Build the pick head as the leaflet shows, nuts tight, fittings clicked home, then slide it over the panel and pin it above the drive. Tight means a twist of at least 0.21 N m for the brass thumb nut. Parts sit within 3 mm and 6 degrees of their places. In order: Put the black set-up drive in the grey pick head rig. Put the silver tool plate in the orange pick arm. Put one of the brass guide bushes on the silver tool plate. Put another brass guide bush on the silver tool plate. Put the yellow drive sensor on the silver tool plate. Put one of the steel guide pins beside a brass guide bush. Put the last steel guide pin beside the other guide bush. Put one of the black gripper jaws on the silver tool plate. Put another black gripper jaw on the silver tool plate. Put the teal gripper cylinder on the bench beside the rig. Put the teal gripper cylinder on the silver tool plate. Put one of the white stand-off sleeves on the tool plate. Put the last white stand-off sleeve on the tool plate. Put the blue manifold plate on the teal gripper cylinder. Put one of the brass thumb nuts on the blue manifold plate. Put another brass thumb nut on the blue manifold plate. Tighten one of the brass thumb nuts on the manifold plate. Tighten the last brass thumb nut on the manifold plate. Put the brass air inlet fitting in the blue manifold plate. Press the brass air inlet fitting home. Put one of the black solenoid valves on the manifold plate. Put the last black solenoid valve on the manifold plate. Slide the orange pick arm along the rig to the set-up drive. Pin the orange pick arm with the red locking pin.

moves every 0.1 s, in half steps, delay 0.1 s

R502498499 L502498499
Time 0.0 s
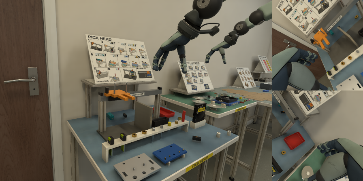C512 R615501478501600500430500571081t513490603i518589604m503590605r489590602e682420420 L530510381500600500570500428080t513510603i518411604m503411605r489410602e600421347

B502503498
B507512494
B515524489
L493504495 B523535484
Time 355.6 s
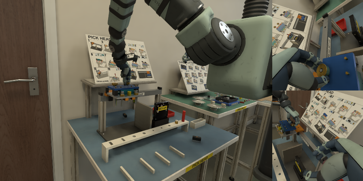C512 R578502476478582447409501541035t512515604i520563605m505564605r491534555e681470479 L490534445501600500469500405017t513475604i519443605m505447604r491464547e494441369

L502498496500524500500
L502498496500516500500
hold
Lt498476490i499516495m500509496
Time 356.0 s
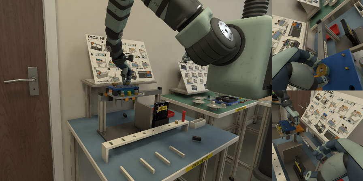C512 R578502476478582447409501541035t512515604i520563605m505564605r491534555e681470479 L490534445501600500458500409017t513475604i519443605m505448604r491464547e494442370

hold
L504498495500502500500
L504498495500508500500
L503498494500514500500
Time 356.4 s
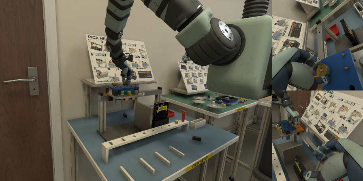C512 R578502476478582447409501541035t512515604i520563605m505564605r491534555e681470479 L490534445501600500457500410017t513475604i520443605m505447604r491464547e494442370

L503498494500512500500
hold
hold
L503498494500490500500t498478492i498514496
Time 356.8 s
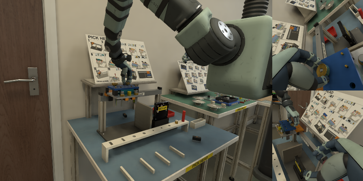C512 R578502476478582447409501541035t512515604i520563605m505564605r491534555e681470479 L490534445501600500452500413017t513475604i520443605m505447604r491464547e493442370

L504498495500478500500t498481493i498512496m500507497
L502498496500470500500t498484495i498511497m500506498
L502498496500468500500t499485496
L501498497498470501500t500486496m500506498
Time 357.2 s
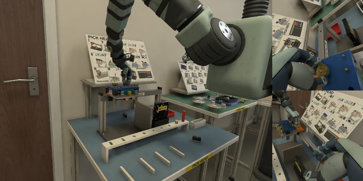C512 R578502476478582447409501541035t512515604i520563605m505564605r491534555e681470479 L491534445501600500466501406017t510475604i520443605m506446605r491464547e494441368

L501498497498474501500t501487496i499510497
L500498496500484500500t503487496
Lt504490497i499507498m499505498
Lt504492498
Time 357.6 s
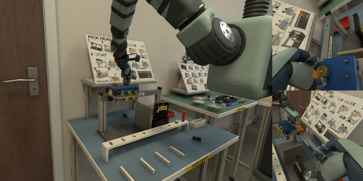C512 R578502476478582447409501541035t512515604i520563605m505564605r491534555e681470479 L491534445501600500480500402017t508475604i520444605m506445605r491464547e495439368

Lt505491498
Lt504492498i499506498m500504498
Lt501497500i500502500m500501500
Lt499500500i500499500m501500500
Lt500501500m500499500
Li500499500
L499500498t500501500m500499500
Lt500503500i500498500m500497500
Lt501508500i499493500m500493500r500501502
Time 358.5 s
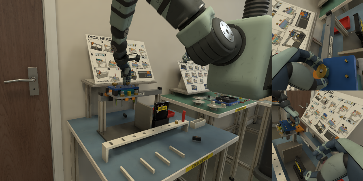C512 R578502476478582447409501541035t512515604i520563605m505564605r491534555e681470479 L491534445501600500480500402022t509477604i521441605m506443605r491464547e495439368

Lt503509500i499491500m500493500r500501504
Li499494500r500501504
Lt503503500i500499500r500501505
Li500502500r500501504
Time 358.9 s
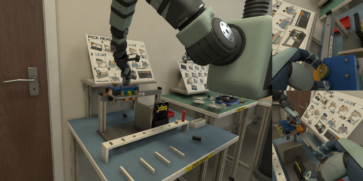C512 R578502476478582447409501541035t512515604i520563605m505564605r491534555e681470479 L491534445501600500481500402037t511485604i520433605m506436606r491465550e495439368

L501496497r500501504
L501482497
L505466497
L521464497500508500500
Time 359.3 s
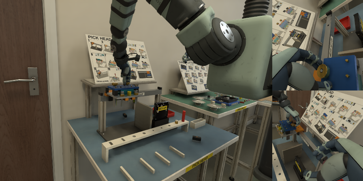C512 R578502476478582447409501541035t512515604i520563605m505564605r491534555e681470479 L491533445501600500480500402038t512486604i520435605m506436606r491466555e496439367

L542474496500516500500
L567490496500528500500
L588504495500538500500
L597522492500544500500
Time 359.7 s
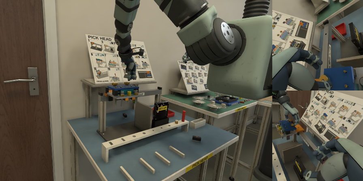C512 R578502476478582447409501541035t512515604i520563605m505564605r491534555e681470479 L501528444501600500466500406038t512486604i520435605m506436606r491466555e500435367

L599536491500544500500
L593548489500544500500
L590554492500546500500e491524561
L585562495500544500500
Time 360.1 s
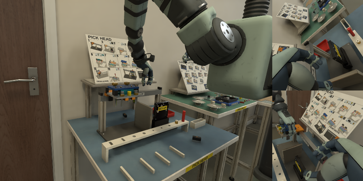C512 R578502476478582447409501541035t512515604i520563605m505564605r491534555e680470479 L521536442500600499438500421038t512486604i520435605m506436606r491466555e499437377

L583566496500544500500
L581570499502544499500
L578570503502544499500
L577572506500542500500
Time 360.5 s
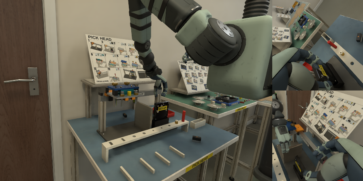C512 R578502476478582447409501541035t512515604i520563605m505564605r491534555e680470479 L536548442500600499419500441038t512486604i520435605m506436606r491466555e500443390

L575570510500542500500
L573570513502540499500
L567568516502538499500
L555562514502534499500
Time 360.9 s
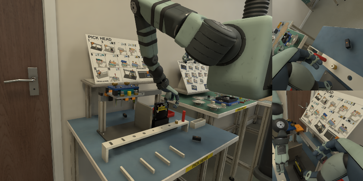C512 R578502476478582447409501541035t512515604i520563605m505564605r491534555e681470479 L552563444500600499405500469038t512486604i520435605m506436606r491466555e505455410

L538556510500528500500
L522542506501520502500
L509528499501512502500
L501512497502506499500
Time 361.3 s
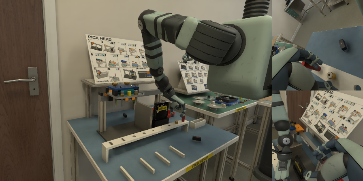C512 R578502476478582447409501541035t512515604i520563605m505564605r491534555e681470479 L561576447500600500400500490038t512486604i520435605m506436606r491466555e513467422

hold
L499500498
hold
L501502497t500499500i500502500m500502500
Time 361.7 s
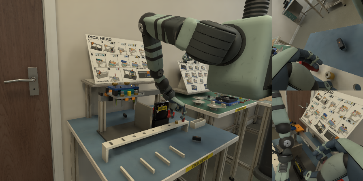C512 R578502476478582447409501541035t512515604i520563605m505564605r491534555e681470479 L561577447501600500400501492038t512486604i520435605m506436606r491466555e513468422

L499514498t500495500i500505500m500506500
L496526498500498500500
L496528498i500504500
L497522499500498500500m500502499
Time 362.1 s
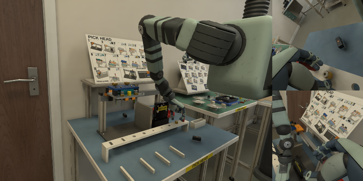C512 R578502476478582447409501541035t512515604i520563605m505564605r491534555e681470479 L561580447501600500400501491030t512483604i520439605m506440606r491466555e513470423

L499512498t501493499i500504499m500504499r500500499
Lt500499500i500501500m499500500r501500500
Lt500497500i500502500m500501500
Lt500502501i500499501m500498501r500500501
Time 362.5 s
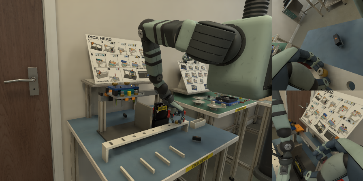C512 R578502476478582447409501541035t512515604i520563605m505564605r491534555e681470479 L561583447501600500400501491022t513478604i520443605m505443605r491466555e513473423

L499498498i500499500m500499500
hold
L500498500
L500498500
L500498500
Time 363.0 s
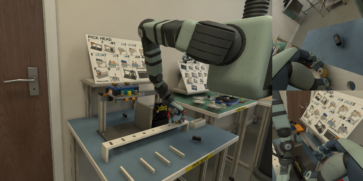C512 R578502476478582447409501541035t512515604i520563605m505564605r491534555e681470479 L561583447501600500400501491025t513480605i520441605m505442605r491466556e513473423

L499498498
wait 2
Lt500495500i500503500m500503500
Lt500494500i500504500m500505500
Lt500494500i500504500
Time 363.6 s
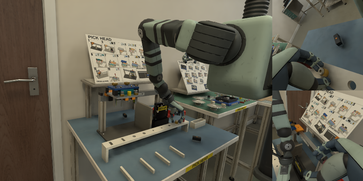C512 R578502476478582447409501541035t512515604i520563605m505564605r491534555e681470479 L561583448501600500400501491020t513477605i520444605m505444605r491466556e513473423

Lt500494500i500505500m500505500
Lt500495500i500505500m500505500
Lt500495500i500505500m500505500
Lt500497499i500501500m500501500
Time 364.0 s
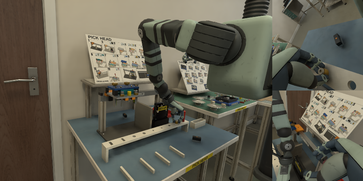C512 R578502476478582447409501541035t512515604i520563605m505564605r491534555e681470479 L561583448501600500400501491011t513472605i520447606m505449605r491466556e513473423

Lt501492497i499503499m500501499r500500499
Lt501487495i499505498m500504498r500500497
Lt501490497m500503498
L501488497i499507498m500504498
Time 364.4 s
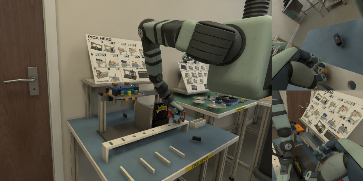C512 R578502476478582447409501541035t512515604i520563605m505564605r491534555e681470479 L561583448501600500400501491008t513470604i520447606m505450605r491466554e513473423

L501466497r500500498
L497442495500492500500r500500498
L488424491500480500500r500500498
L472414484500466500500
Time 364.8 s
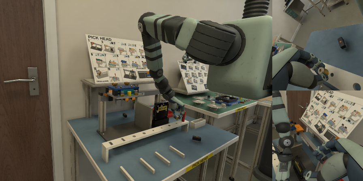C512 R578502476478582447409501541035t512515604i520563605m505564605r491534555e681470479 L560575447501600500401501487008t513470604i520448605m505450604r491466551e512467421

L452410477500454500500t501490497r500500498e454424421
L435412476500448500500t502488496i499507497m500504498
L426412481500444500500t502487495i499508497m500505498r500499498
L424414489500442500500t502486495r500499498
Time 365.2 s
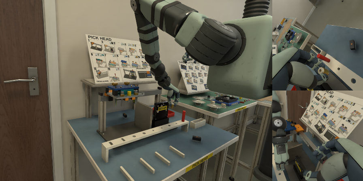C512 R578502476478582447409501541035t512515604i520563605m505564605r491534555e681470479 L549556444500600500411500455008t513470604i520448605m506451604r492466549e504451406

L424416493500440500500m499505498
L422422497498440501500
L422428497498440501500t502489496r500499499
L419436496500440500500t502492497i498507498m500502499
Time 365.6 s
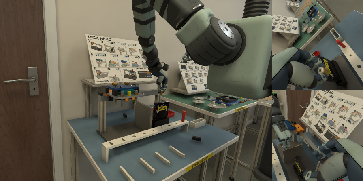C512 R578502476478582447409501541035t512515604i520563605m505564605r491534555e681470479 L533540443500600499438500422007t513469604i520448605m505451604r491465548e501438384

L415444494500440500500
L411454487500440500500m500501500
L406464478501440502500
L405476468501440502500
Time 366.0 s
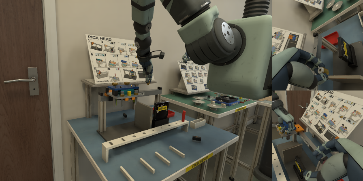C512 R578502476478582447409501541035t512515604i520563605m505564605r491534555e681470479 L515529442501600500477500403007t513470604i520447605m505452604r491464547e503432369

L403488457500440500500
L414500453500444500500
L430510455498452501500
L452516465498464501500
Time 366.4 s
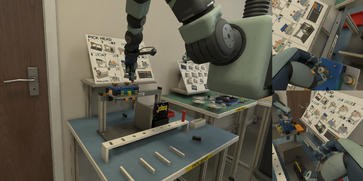C512 R578502476478582447409501541035t512515604i520563605m505564605r491534555e681470479 L496527434501600500519500402007t513470604i520447605m505452604r491464547e505430358

L475514480498474501500
L491510489500486500500
hold
L501500497
